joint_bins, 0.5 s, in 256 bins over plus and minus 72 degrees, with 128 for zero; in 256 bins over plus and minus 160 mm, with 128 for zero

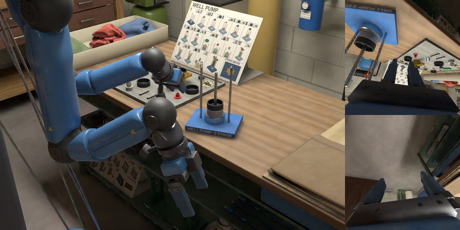R joints 54 -7 133 2 -105 -5, 293 -495 134, 24 -27 -93, 75 66 0, 94. L joints -40 13 102 -43 -97 65, 530 30 144, 58 39 -72, -59 81 -3, 30. Torso joints 686. Base. Camera -105 -1170 794, 40 78 -49, 89 -46 -2

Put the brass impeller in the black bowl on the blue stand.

128 128 128 128 128 128 255 157 119 138 141 145 105 81 128 128 128 128
